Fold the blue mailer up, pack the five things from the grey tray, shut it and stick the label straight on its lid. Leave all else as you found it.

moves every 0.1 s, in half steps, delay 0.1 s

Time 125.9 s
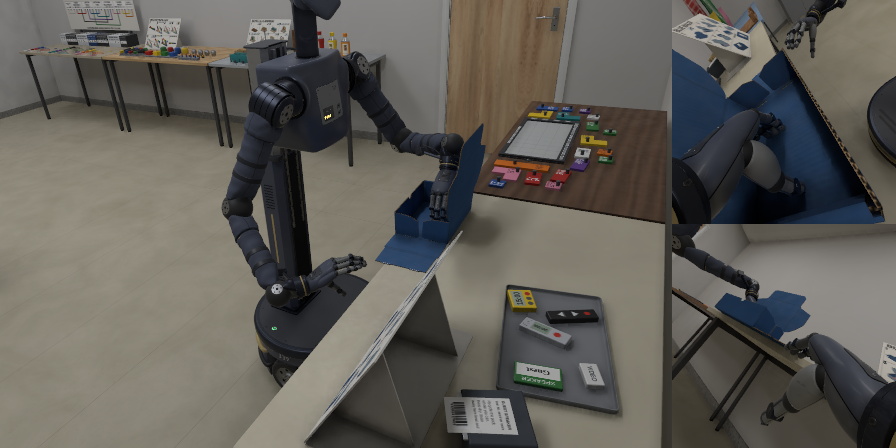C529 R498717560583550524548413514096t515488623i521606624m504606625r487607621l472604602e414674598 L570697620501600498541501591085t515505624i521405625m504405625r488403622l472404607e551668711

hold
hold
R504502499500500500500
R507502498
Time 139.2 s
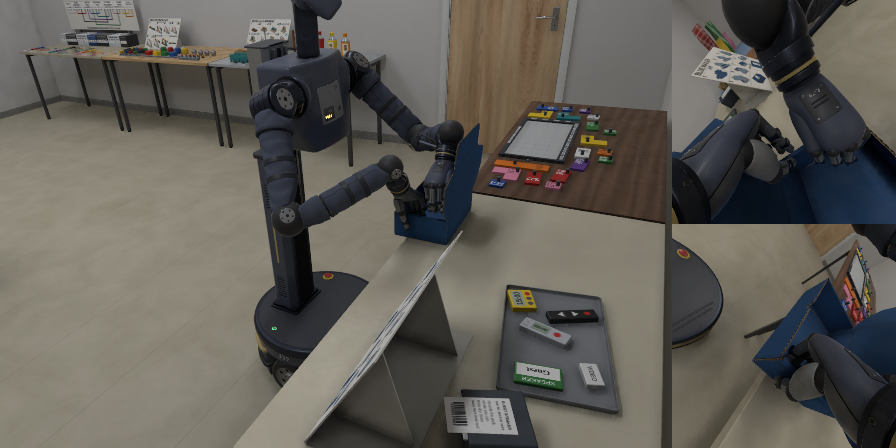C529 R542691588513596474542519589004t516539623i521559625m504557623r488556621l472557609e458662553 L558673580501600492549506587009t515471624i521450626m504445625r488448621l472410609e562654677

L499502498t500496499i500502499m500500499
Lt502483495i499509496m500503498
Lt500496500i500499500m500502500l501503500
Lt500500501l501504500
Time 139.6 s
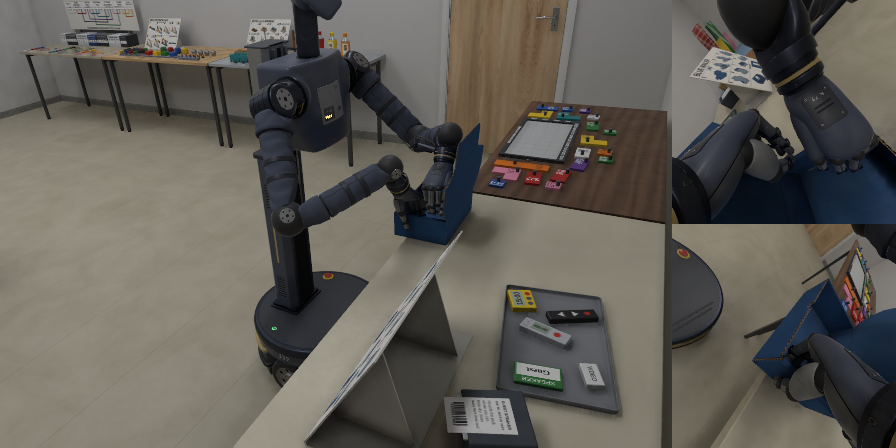C529 R542691588513596474542519589004t516539623i521558625m504557623r488556620l472557609e458662553 L558674579501600492549506587000t515464622i520453624m504449624r488449621l472411609e562654675

Lt500501502l500504500
Lt500498501l500505500
Lt500496500l500505500
Lt500495500l500505500
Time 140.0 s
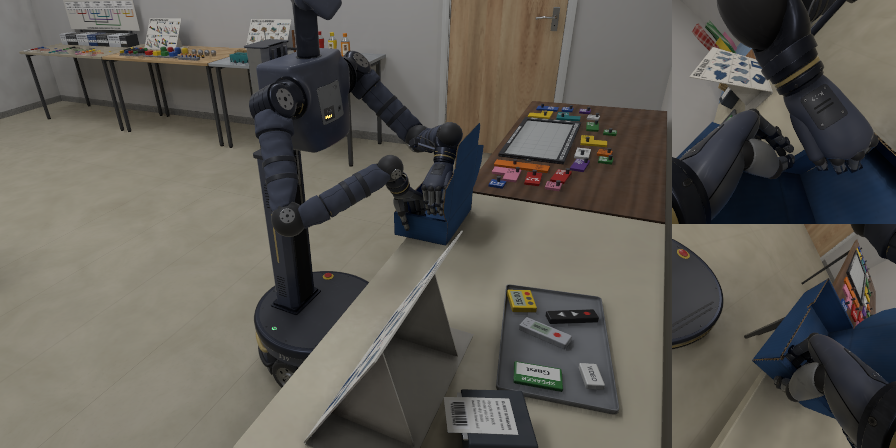C529 R542691588513596474542519589004t516539623i521558625m504557623r488556620l472557609e458662553 L558674579501600492549506587000t515464624i521450625m504450625r488449621l473418609e562654675

Lt500495500l500504500
Ll500505500
Lt500496500i500501500l500505500
Lt501486495i499508497m500504499l500512500
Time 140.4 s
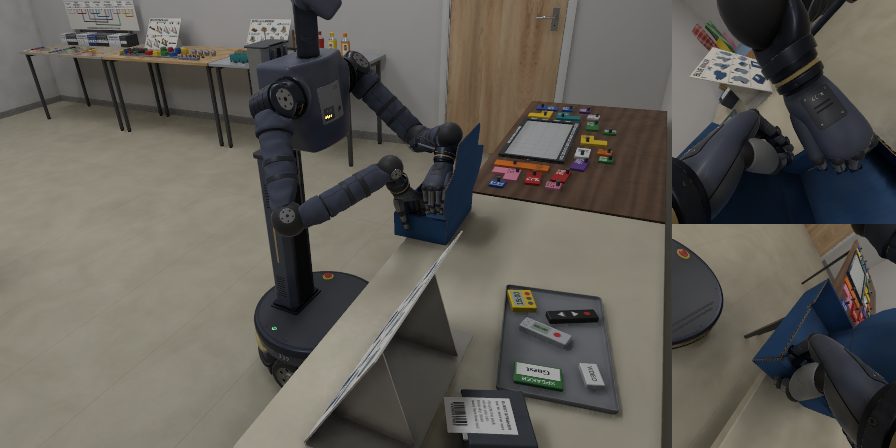C529 R542691588513596474542519589004t516539623i521558625m504557623r488556620l472557609e458662553 L558674579501600492549506587000t515460625i521448626m504450625r488449621l473424609e562654675

Lt503474488i499515494m500507497l499519500
Lt503475488i499515493l500520500
Lt502485494i498510496m500503498
Lt501500500i495501499m501500500
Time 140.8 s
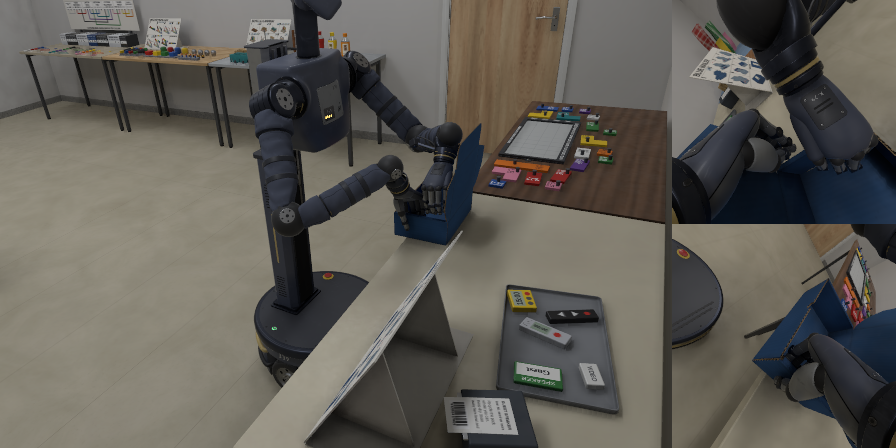C529 R542691588513596474542519589004t516539623i521558625m504557623r488556620l472557609e458662553 L558674579501600492549506587000t515450621i525454624m504451625r488449621l473445610e562654675

Lt500505502i497498501m501500500
Lt501505501i499500500m500501500
Lt500505501i500501500m499500500
L498498499t500506501i500501500
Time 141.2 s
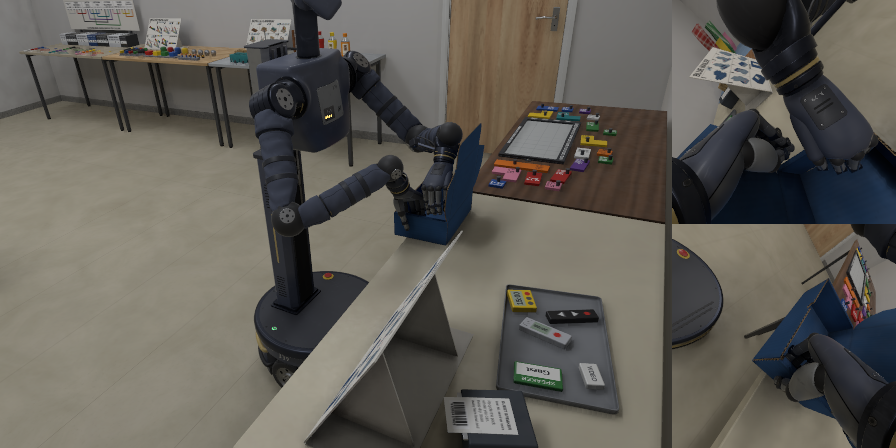C529 R542691588513596474542519589004t516539623i521558625m504557623r488556620l472557609e458662553 L558674579501600492549506587000t513452621i522450625m504451625r488449621l473447609e562654675

L496498501t500505500
Li501499500
hold
Lt499504501m500498501
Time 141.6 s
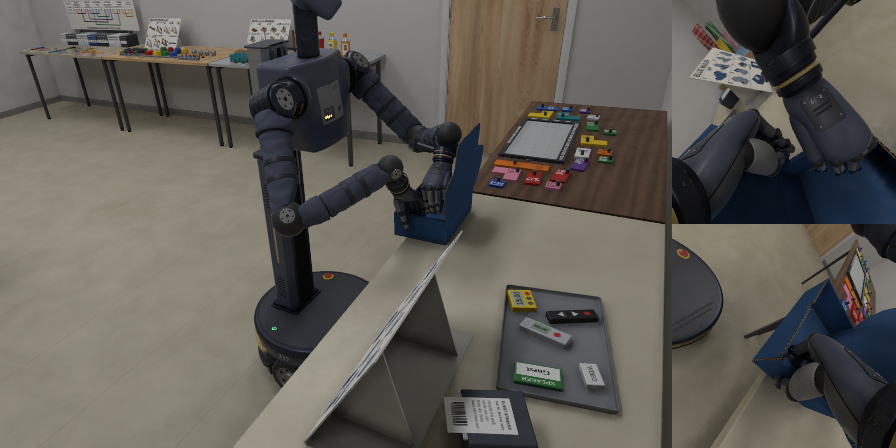C529 R542691588513596474542519589004t516539623i521558625m504557623r488556620l472557609e458662553 L557674579501600492549506587000t513454620i523452625m503451625r488449621l473447609e561654675

Li501497501
L502508501i501496501m499498501
Rt502526488i499487495m501491496r500498499 L505520504503500497500t499504500
L505526506i501496501m499497501
L503524503502500499500
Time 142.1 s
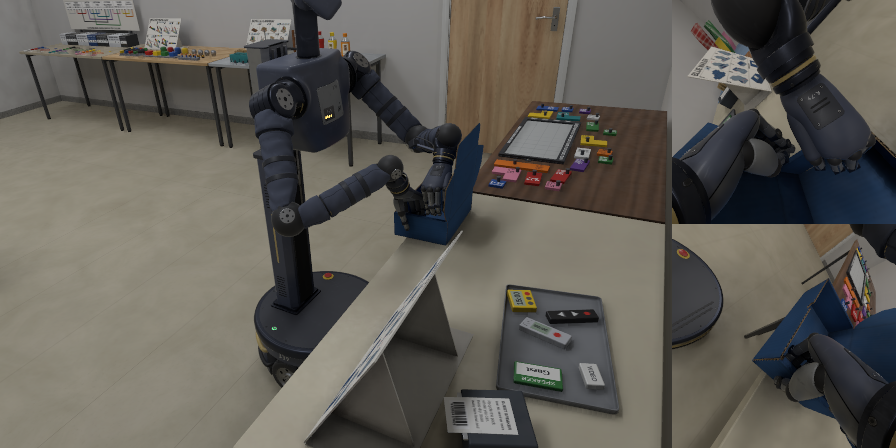C529 R542691588513596474542519589004t516539623i521558625m504557623r488556620l472557609e458662553 L558676579502600493549505587000t513454620i523452625m503451625r488449621l473447609e561655676

L502522501t499504501i502495501m500498501
L502520499i502497501m500502501r500504500l499503500
L502528501m500501501l499504500
L503534503
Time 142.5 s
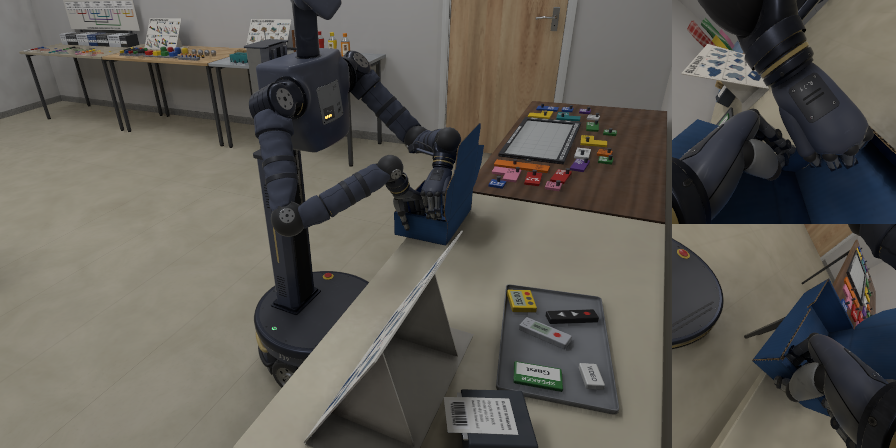C529 R542691588513596474542519589004t515539623i520559625m504557623r488556620l472557609e458662553 L558678579503600492549505587000t512458620i523453624m503451624r488451622l473448609e561656676

L505542504t501497500i500499501m500500502
L505550504t501495500m500500501
L505554506t502495500i499500500
Lt502494500
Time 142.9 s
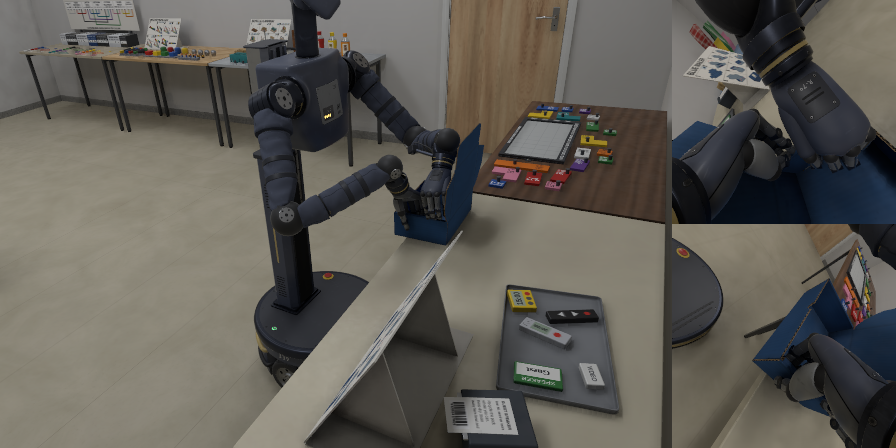C529 R542691588513595473543519588004t515539623i520559625m504557623r488556620l472557609e458662553 L557679579504599491549506587000t512459621i523453625m503452624r488453621l473451609e560656676

Lt503495500i499502499m501501501
Lt503495500i499502499
Lt503495500
Li498503499
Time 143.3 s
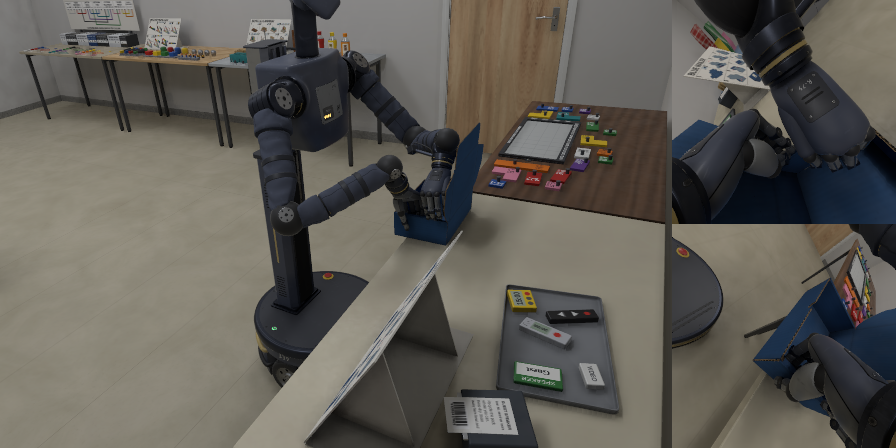C529 R542691588513595473543519588004t515539623i520559625m504557623r488556620l472557609e458662553 L558679579504599491549506587000t512458622i523452625m503451624r488453621l473451609e560656676

Lm501503500
Rt502517493i500491497m501494497 Lt503494500i498504499
Rt500504498i500498499m500498499r500499500
Rt500499500i500501500m500501500r500501500l500501500
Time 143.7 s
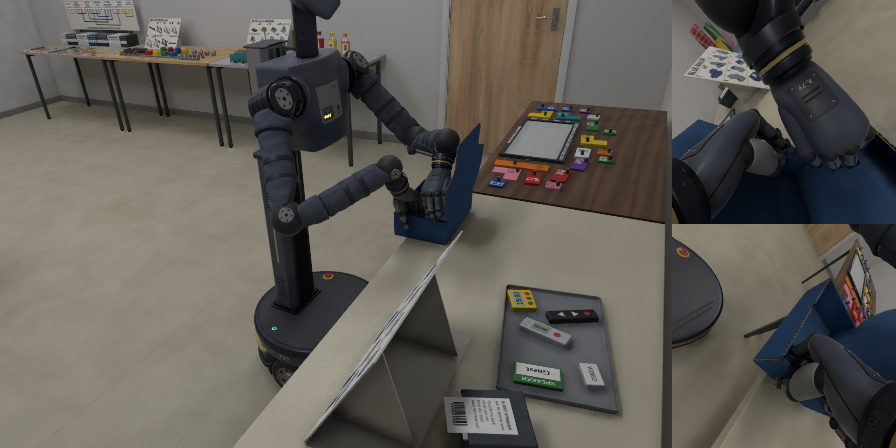C529 R542691588513595473543519588005t515538623i520559625m504557623r488556620l472557609e458662553 L558679579504599491549506587000t512457623i521452625m504450625r488453621l473451609e560656676

Rt500498500i500502500m500502500r500503500l500503500
Ri500502500m500502500 Lt503492498i499505498m500504499
Lt503494498i500504498
hold
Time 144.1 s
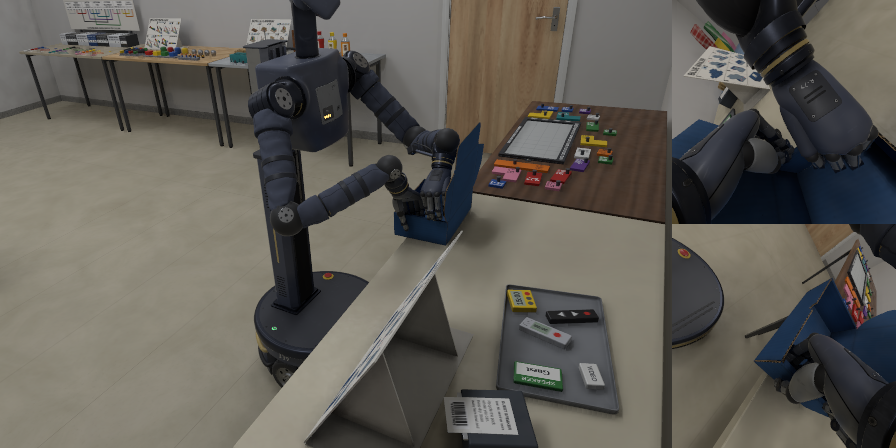C529 R541691589513596473542519589010t514536624i520561625m504559623r488558620l472560609e457662553 L558679579504599491549506587000t512458624i521452625m504450625r488453621l473451609e560656676

Ri500498500m500498500
Ri500498500 Lt504491498i499504499
Lt504490497
Lt504489496i499505498m501504499
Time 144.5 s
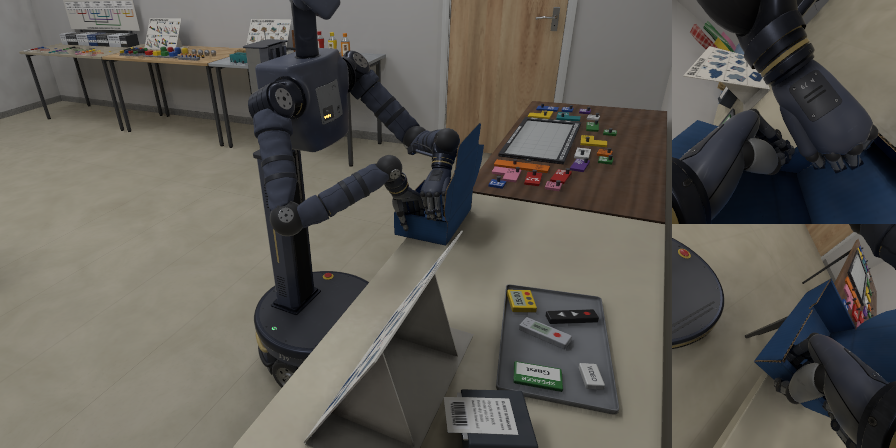C529 R541691589513596473542519589009t514536623i520561625m504559623r488559620l472560609e457662553 L558679579504599491549506587000t512458624i521453624m503450624r488453621l473451609e560656676

Lt504488496
Lt504487495i499507497m501505499
hold
Rm500499499 Lt503493498i499504499m500504500
R506504493 Lt503492498
Ri500499499 Lt503494499m500503500
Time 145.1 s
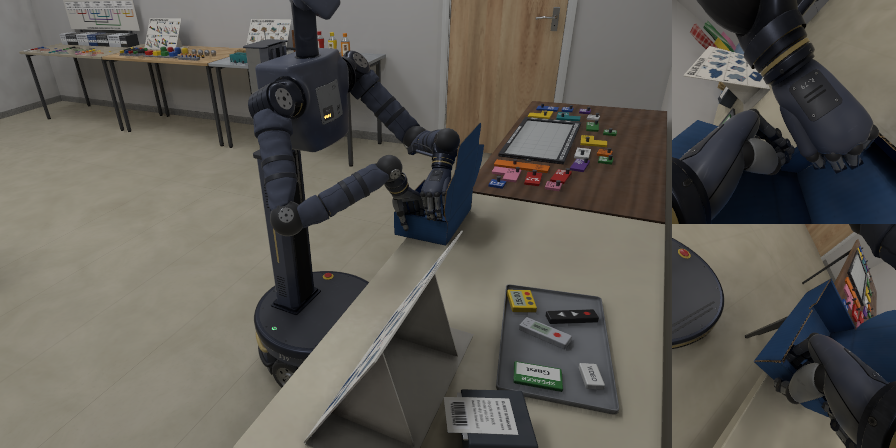C529 R541691589513596473542519589009t515536624i520560625m504558623r488559620l472560609e458662553 L558679579504599491549506587000t512458623i521453625m504450624r488453621l473451609e560656676

Lt504492498
hold
Ri500498500m500498500 Lt504490497i499505498m501504499
Lt504489496
L503534503508500502500
L501508502506500502500t503494498i499503499m500503500
L499482502502500499500t503493498
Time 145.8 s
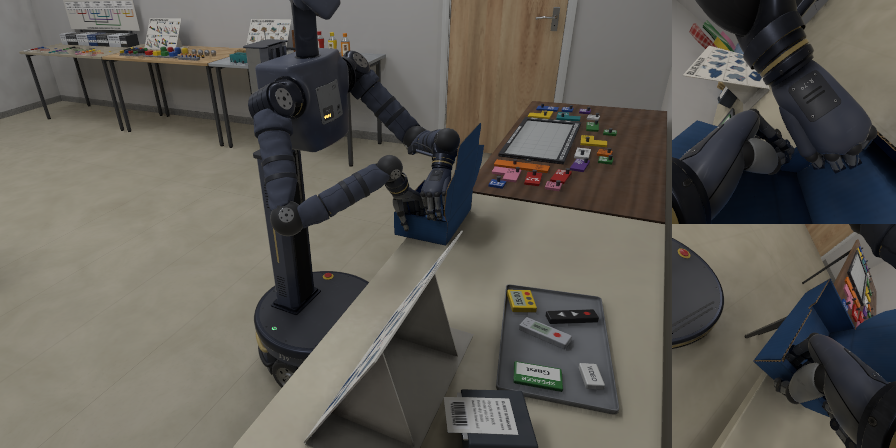C529 R542692589513596474542519589008t515536624i520560625m504558623r488559620l472560609e458662553 L558679579505600492549505587000t512458623i521453625m504450625r488453621l473451609e561656676

L500456500
Rm500499499 L498456499498500499500t504492498i500503498m501502498r500496500l500496500
L496480501
L500498500500500500500
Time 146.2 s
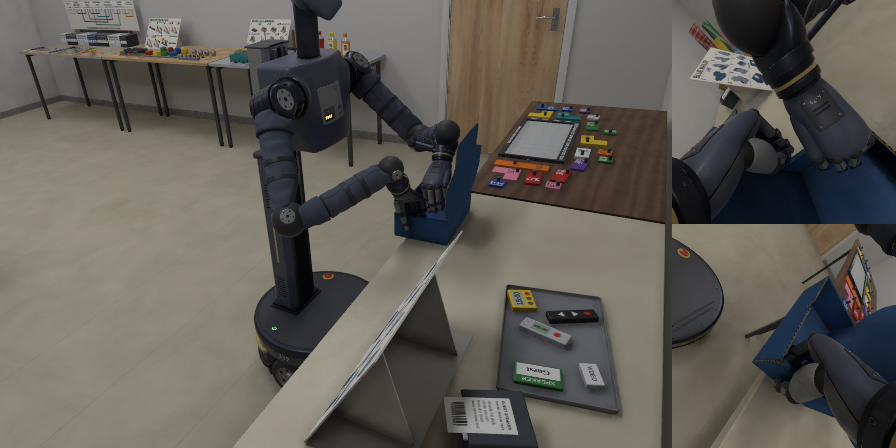C529 R542692588512596474542519589008t514535624i520559625m504557623r488559620l472560609e458662553 L558672579506600492549504587000t512457623i521452625m504449626r488451621l473449609e562654675

Lt503494498i499502499
Lt504493498
Ri500501500 L498500499
Lt503498499i501500500m500502499
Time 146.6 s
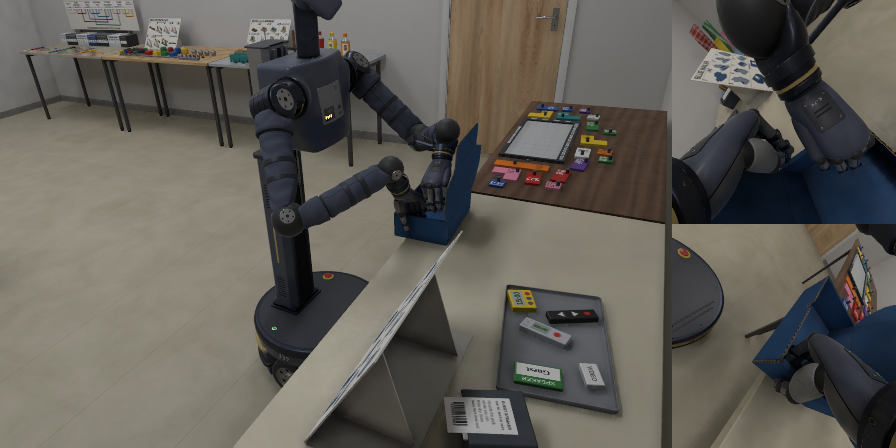C529 R542692588512596474542519589008t515535624i520559625m504557623r488559620l472560609e458662553 L558672579506600492549504587000t512457624i521452625m504449626r488449621l473447609e562653675

Rt501502499m500500499 Lt503499499i501499500
Rm500500499 Lt502500499i501498500m500501499
Rm500500501 Lt502498499
Rm500500501
R500500500t500497501i501497501m500505503r500498501l500495500 L505496518502496501500t502499500i501494502r500499500l499499500
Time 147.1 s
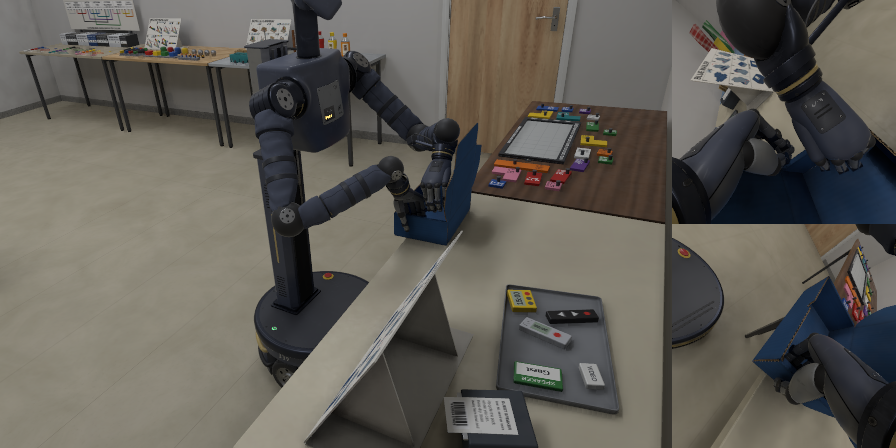C529 R542692588512596474542519589009t515536623i520560625m504558623r488559620l472560609e458662553 L558672579506600492549504587000t512458623i521452625m504449625r488449621l473447609e562653675

L516484553503486505500t502507501i502490502m499493501r499492501l499493501
Ri501501500m500502501r500498501l500498500 L524476580504480507500t501516501i502484502m500489501r500484501l499487501e523504570
Rt501510497i500496498m500497499l500502500 L527474592506478508500t500518501i500486500m500486500r500487500l500486500
Rt502524491i499489495m501492497r500498500l500501500 L529474590507476506500t500512500i499486498m500488499r501492499l501491499
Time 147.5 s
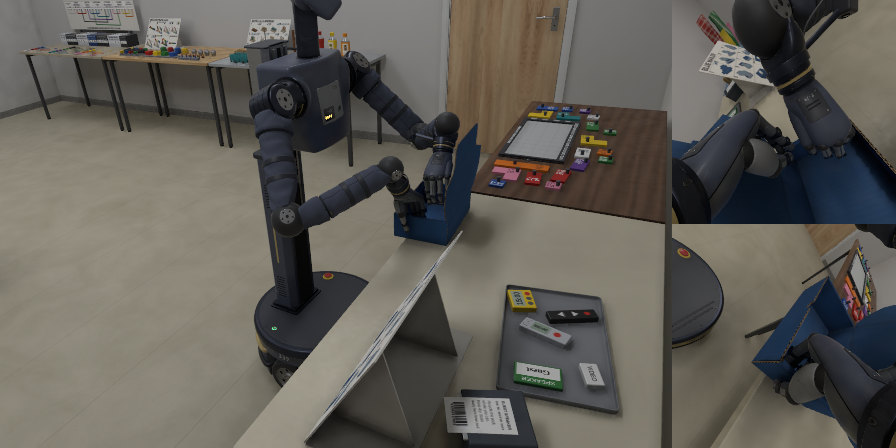C529 R542692588512596474542519589012t515533624i521559626m504562625r488557621l472556609e458662553 L560669589503600494541504591006t514465624i523444627m504443626r487441622l472440610e565654684

Rt504532485i499484493m501490496 L528476588505474506500r500494499l501493499
Rt503528487i499483492r501495498 L530478588503472505500m500496500r500496500
Ri499482492r501494498 L532478589501470502500t501500500
R506500500m500494498 L532478589502470501500i499501500
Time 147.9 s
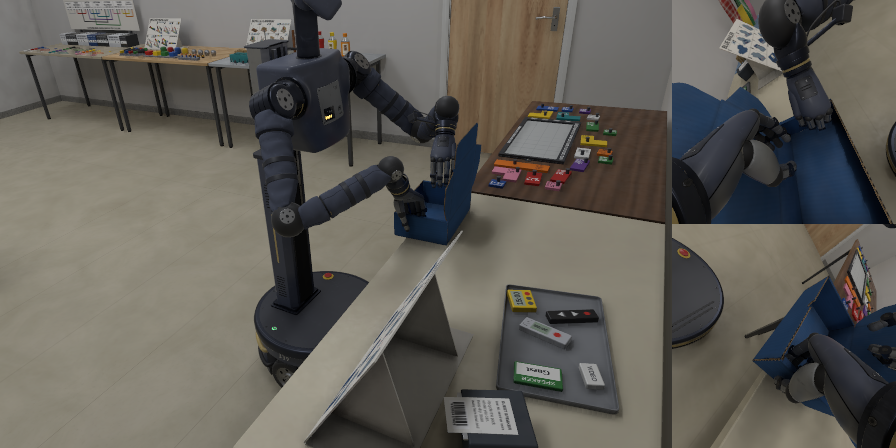C529 R542692588512596474542519589004t516539623i520558625m504558624r488556622l472557609e458662553 L568662611500600497519503598031t514476624i522430625m504431625r488431621l473429609e568655706

R520500496i500483493 L532478589502470501500i499501500
R531500493 L534480588498468499500
R540500491500502500500 L539482587494466498500
R547500491 L543482586491466495500e470490593
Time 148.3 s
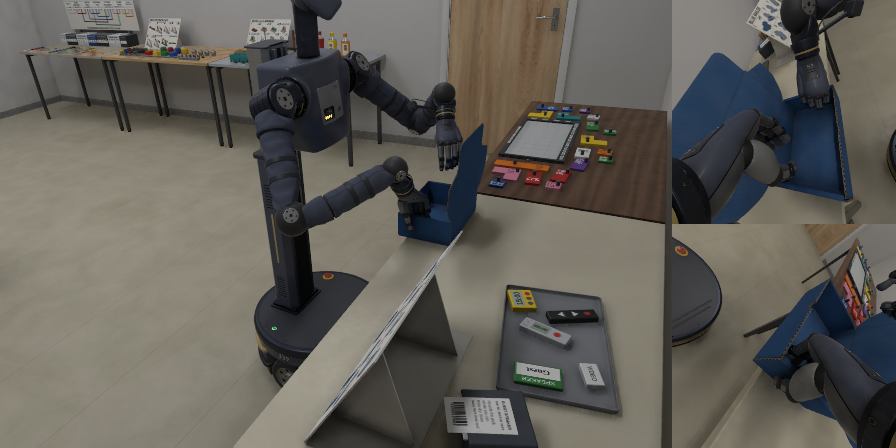C529 R547692587512596474542519589004t516538623i522558625m504557624r488555622l472557609e463662554 L575658631501600496495504600030t515476624i521431625m504431625r488430622l473428609e565652726

R551500490 L546482585488464492500e457490596
R553500489498502499500 L547484581483464489500e445488598
R553500489 L549486580479464485500e434490593
R552500488500502500500 L550488576479462485500e426498580
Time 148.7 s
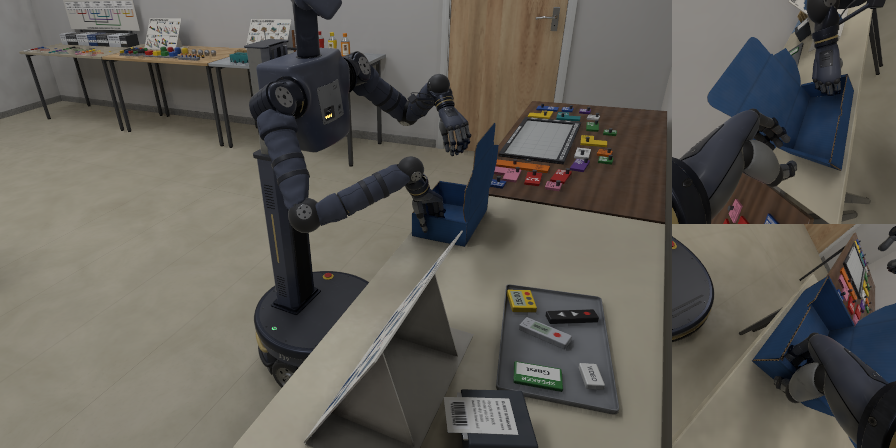C529 R557692585512596473543519588004t516538623i522558625m504557624r488555622l472557609e470660555 L584654646508599487472515595030t515476624i521431625m504431625r488430622l473428609e557650742

R550500488 L551490574477462485500e419508561
R545500489501502498500 L550490571477464485500e413522541
R538500493 L550488571477464485500
R527500493t501516494i499491497m500497499r500497499 L552488572477462485500
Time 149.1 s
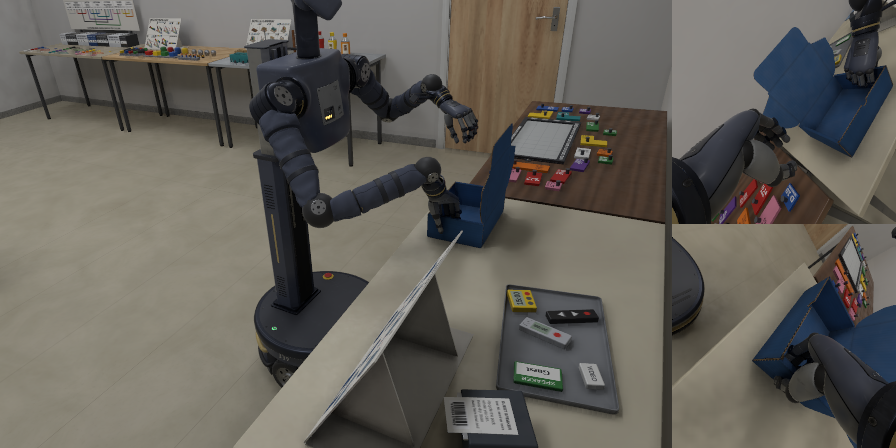C529 R568692582512596474544519588004t516538623i522558625m504557624r488555622l472557609e480658557 L596651662525594475450535579030t515476624i521431625m504431625r488430622l473428609e540652756

Rt500502500i500499500m500499500r500499500 L552490572477462485500
Rt500499500i500501500m500501500r500501500l500502500 L550490571475462484500
Rt500498500i500503500m500503500r500503500l500503500 L550492571475462484500
R501482498506502502500t500501499i500500499m500500499r500501500l500501500 L539494558483468487500
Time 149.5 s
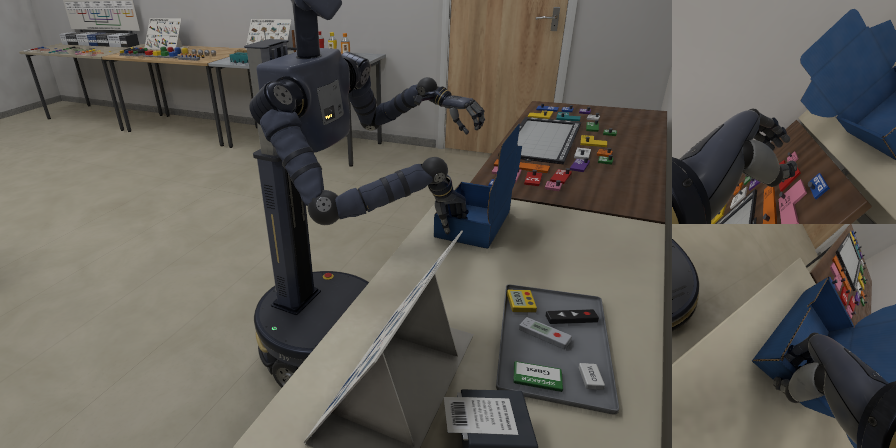C529 R571692582512596474544519588008t516536624i522560625m504558624r488556622l472558609e482657558 L609647680545583467435556551030t515476624i521431625m504431625r488430622l473428609e519662753

R506442493517506505500t500500499i500501500m500501500r500501500l500501500 L520498529492484493500
R506410487527510506500t500490500i500509500m500509500r501508499l499511500
R499400481530514503500t499477501i500519501m500517501r499520500l501516501
R488408471529522502500t499472501i500523501m500522501r500526500l500524501
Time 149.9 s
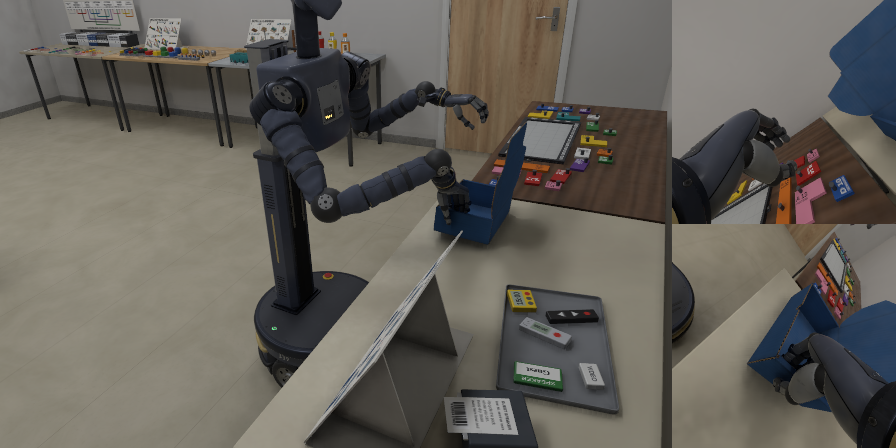C529 R572678580508599488549507587019t516531623i522566625m504564624r488562621l471565610e485653555 L614647686552579467433562541030t515476624i521431625m504431625r488430622l473428609e516665751

R471420456525534499500i499517500m500516501r500518500l499520500
R460430446520544498500t500491500m500511500r500512499l501513498
R453438440516548496500m500506500
R451444439514550496500r500503500
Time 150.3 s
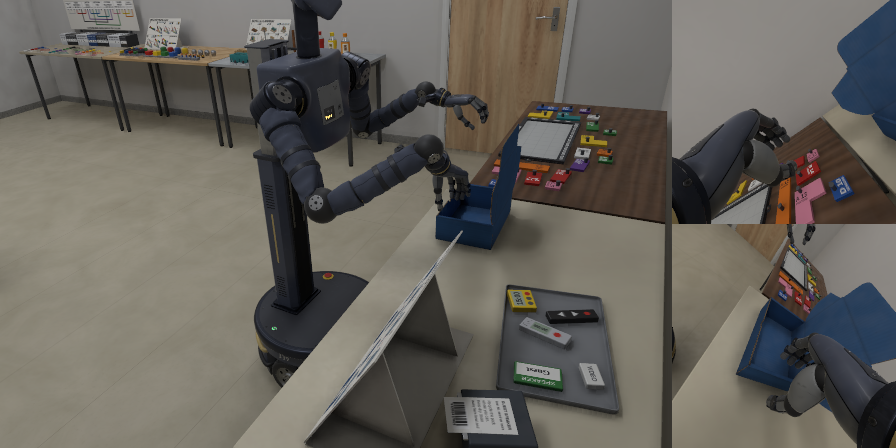C529 R565661571509600503571492570063t515507624i521586625m504585625r488586622l472587610e476653549 L614647686552579467433562541030t515476624i521431625m504431625r488430622l473428609e516665751

R450450437510550495500l499504499e439508482
R450454437506550493500l499504499
R453458436504552495500
R453460436501552496500
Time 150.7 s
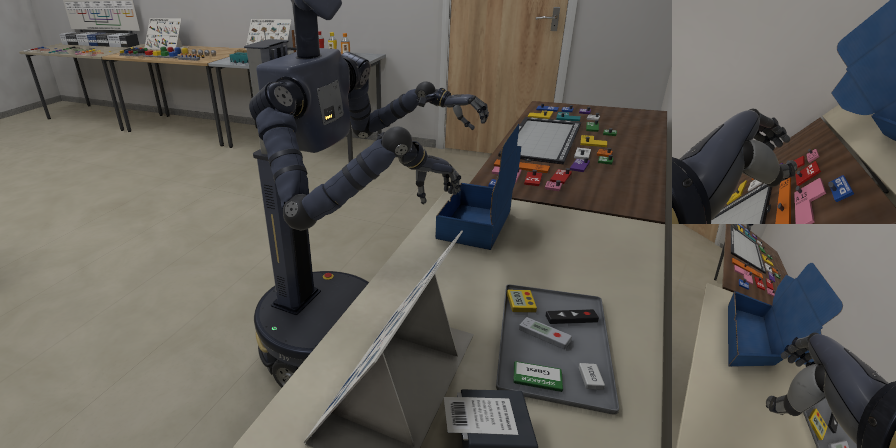C529 R554650557515599505591484538065t515507624i521586625m504587625r488588622l472589609e462654545 L614647686552579467433562541030t515476624i521431625m504431625r488430622l473428609e516665751

R453460436499550496500
R453460434500550494500
R453460434500552494500
R453460436499552496500e471492491
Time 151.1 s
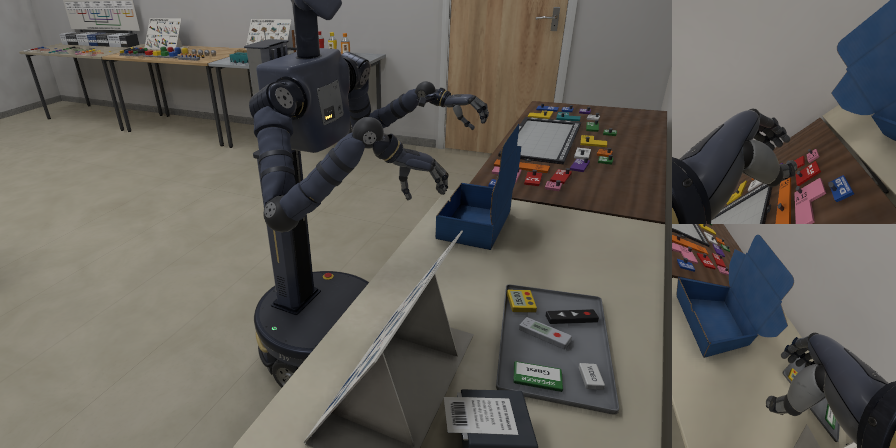C529 R545642544520598500598480505065t515507624i521586625m504587625r488588622l472590609e454652543 L614647686552579467433562541030t515476624i521431625m504431625r488430622l473428609e516665751

R454460436499550496500e480490492
R454462436499550496500e480488490
R453460436499552496500e484484489
R462468447499542496500
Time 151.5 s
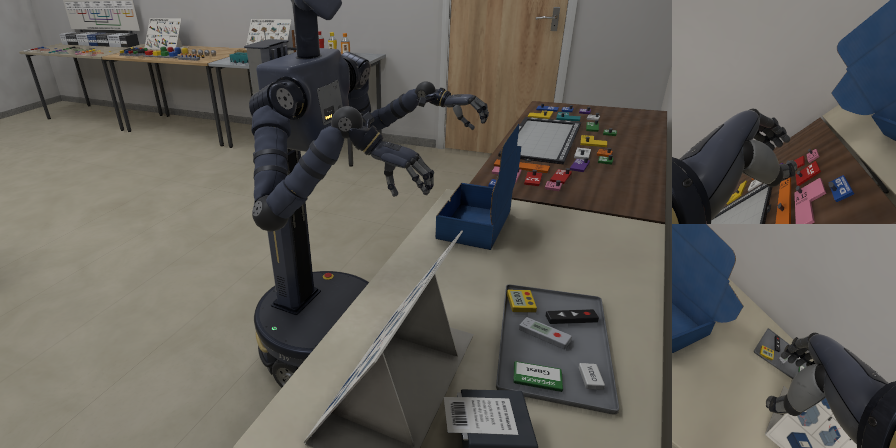C529 R534632528522597490589476462065t515507624i521586625m504587625r488588622l472590609e447649540 L614647686552579467433562541030t515476624i521431625m504431625r488430622l473428609e516665751

R483484474499520498500
R497496495499506502500
R500500500
hold
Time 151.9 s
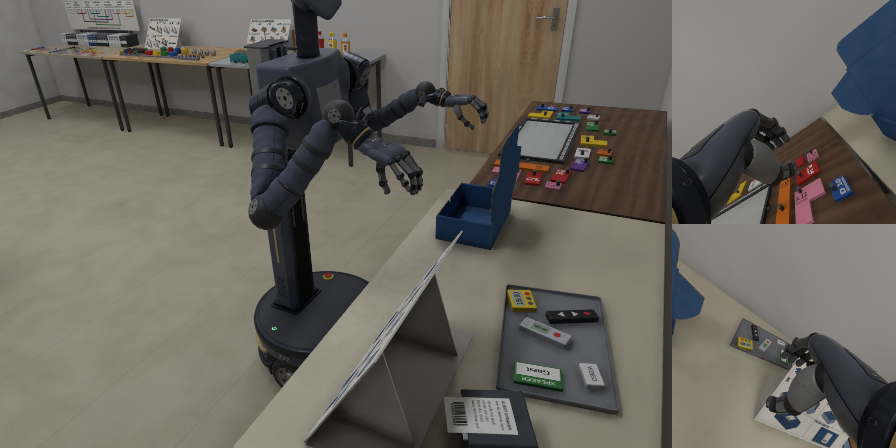C529 R530629523522597487582474450065t515507624i521586625m504587625r488588622l472590609e447648540 L613647686552579467433562541030t515476624i521431625m504431625r488430622l473428609e516665751

R500496500 L500496500
R500484500e500484500 L500482500e502488494
R500468500e498468501 L500466500e499470496
R500456500e500458500 L500456500e501458498
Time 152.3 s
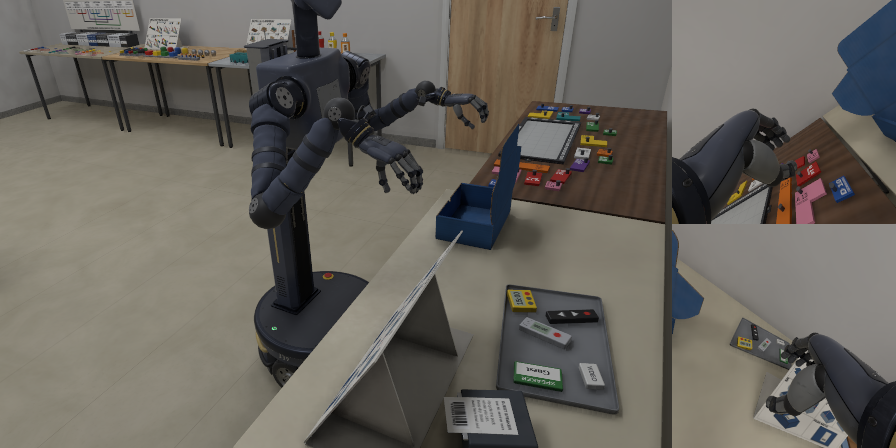C529 R530626522522597487583475450065t515507624i521586625m504587625r488588622l472590609e447644539 L614644686553579467433562541030t515476624i521431625m504431625r488430622l473428609e517662750

R499454502e501456498 L498456501e502456501
R499462502e498460501 L498462499e498460499
R500476500e497474503 L500476500e496470499
Le498488499
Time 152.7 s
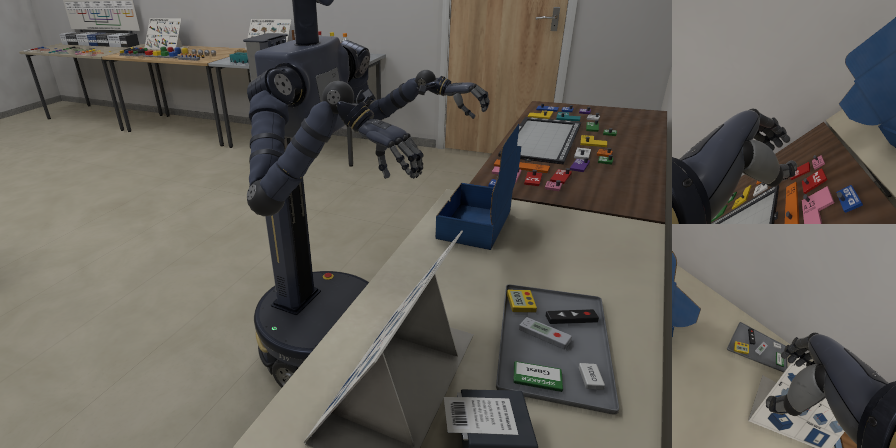C529 R530618523522597487583474450065t515507624i521586625m504587625r488588622l472590609e447637539 L613635686552579467433562541030t515476624i521431625m504431625r488430622l473428609e517655750

hold
hold
hold
hold
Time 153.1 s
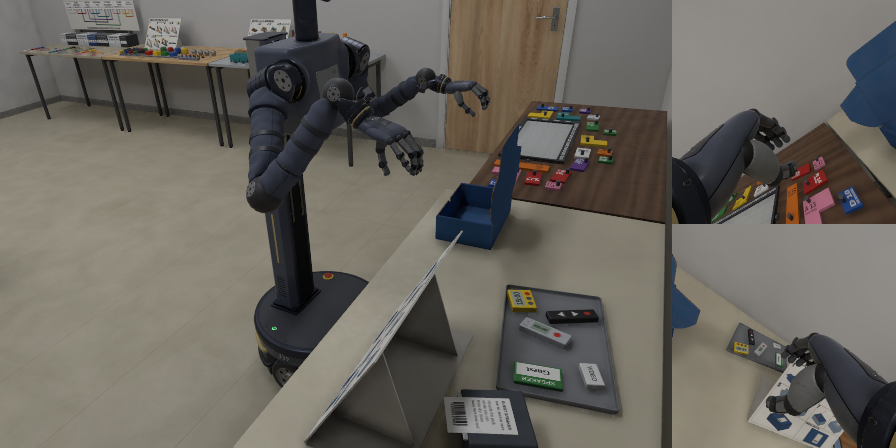C529 R530617523522597487583475450065t515507624i521586625m504587625r488588622l472590609e447636539 L614635686552579467433562541030t515476624i521431625m504431625r488430622l473428609e516653750

B502500499
B510500495
B523500489
B535499483
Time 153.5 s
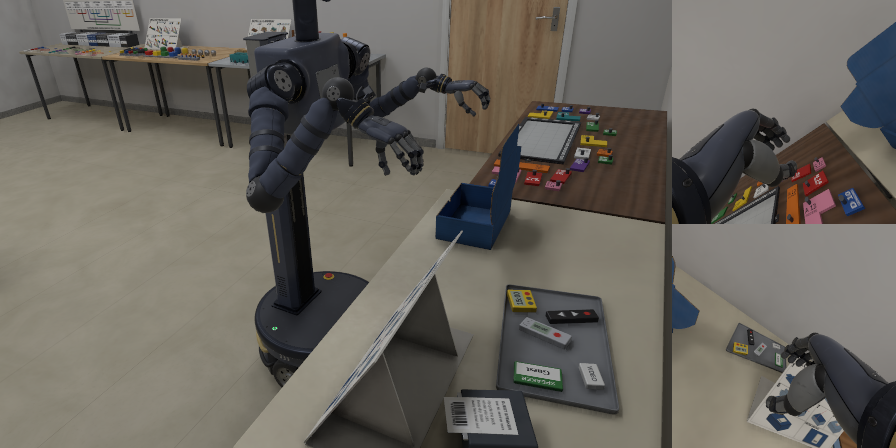C529 R531616521522597486582474449065t515507624i521586625m504587625r488588622l472590609e449636537 L615634684553578467433562541030t515476624i521431625m504431625r488430622l473428609e521653747

B545499478
B553499475
L501500496 B559499473
B563498470
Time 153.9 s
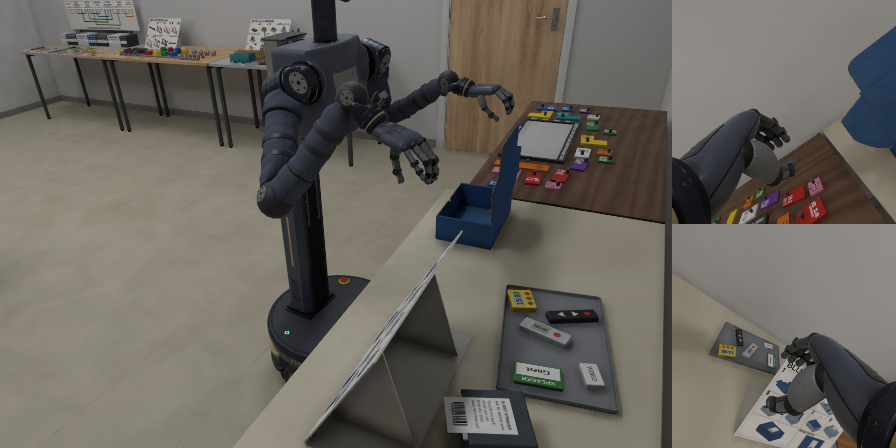C529 R538616507521597485579474445065t515507624i521586625m504587625r488588622l472590609e456636530 L632634665550579464436562545030t515476624i521431625m504431625r488430622l473428609e539653735

B563498470
B561498473
B556499476
L497498503 B548499478
